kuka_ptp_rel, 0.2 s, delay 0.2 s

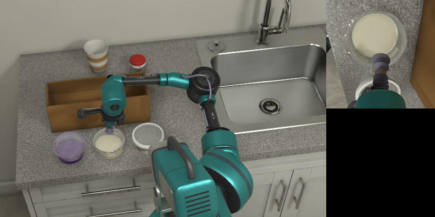R joints 136 49 -97 95 -87 88 -13, 478 -184 95, 21 -2 -98, 83 -52 19, 40. Torso joints 390. Camera -336 626 1427, 40 -55 -73, -81 -59 0

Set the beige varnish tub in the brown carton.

PTP_REL {A1 -2.00, A2 0.00, A3 -0.55, A4 0.23, A5 -1.53, A6 -1.94, A7 0.35}
